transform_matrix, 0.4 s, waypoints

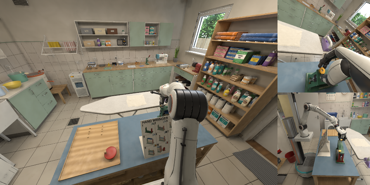R 703 -255 203, 0 0 -100, 82 -57 0, 20, tips 13 47 176, 41 83 177, 16 93 176, -14 59 88, -31 58 79. Base. Camera 30 137 816, 83 -18 -53, -21 -98 0
matrix: 0.575 0.818 0.000 0.703 0.818 -0.575 0.000 -0.255 0.000 0.000 -1.000 0.203; gripper: 0.020; thumb: 0.013 0.047 0.176; index: 0.041 0.083 0.177; middle: 0.016 0.093 0.176; ring: -0.014 0.059 0.088; little: -0.031 0.058 0.079
base: 0.000 0.000 0.000

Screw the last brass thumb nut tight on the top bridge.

gripper: 0.005; thumb: 0.021 0.055 0.175; index: 0.035 0.082 0.176; middle: 0.013 0.085 0.175; little: -0.030 0.058 0.078
